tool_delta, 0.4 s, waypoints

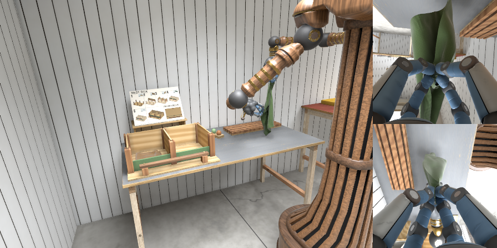R 666 194 1661, 1 100 1, -47 1 -88, 1, tips 0 -10 181, 11 1 180, 3 11 184, -10 -3 184. L 581 447 1638, 82 49 29, -57 67 48, 8, tips 0 15 174, 12 1 172, -1 -13 173, -12 2 172. Base. Camera 683, -2 30 96, 100 7 0

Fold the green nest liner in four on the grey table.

R497504498499500500499t500537472i453499460m497443455r557502455 L503500511509498511492t500481487i472500479m501529478r528498478 B500500500
